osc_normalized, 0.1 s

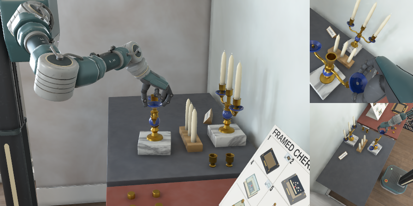R 461 -147 238, -4 16 -99, 98 18 -1, 50, tips 15 12 125, 24 77 126, 6 77 125, -10 42 56, -22 42 51. Base. Camera 341 -1331 671, 9 93 -34, 99 -10 -1

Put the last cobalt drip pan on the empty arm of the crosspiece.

[0.001, 0.027, -0.048, 0.000, 0.000, 0.000, 0.26, 0.000, 0.000, 0.000, 0.000, 0.000, 0.000, 0.000, 0.000, 0.000, 0.000, 0.000, 0.000, 0.000, 0.000, 0.000, 0.000, 0.000, 0.000]
